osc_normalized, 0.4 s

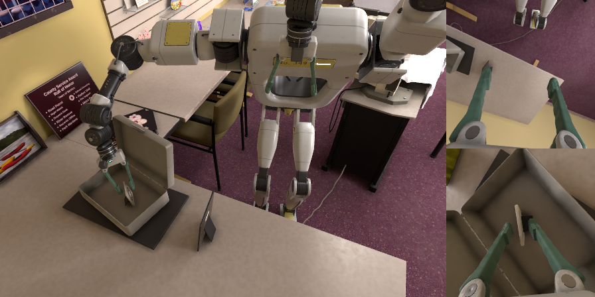R 466 -664 95, 29 32 -90, 50 -85 -14, 35. L 352 -48 539, 0 0 -100, 0 100 0, 124. Camera 1147 -121 1035, -71 -13 -69, -15 99 -3

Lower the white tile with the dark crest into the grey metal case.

[-0.017, -0.019, 0.090, 0.000, 0.000, 0.000, 0.35, 0.000, 0.000, 0.000, 0.000, 0.000, 0.000, -1.00]
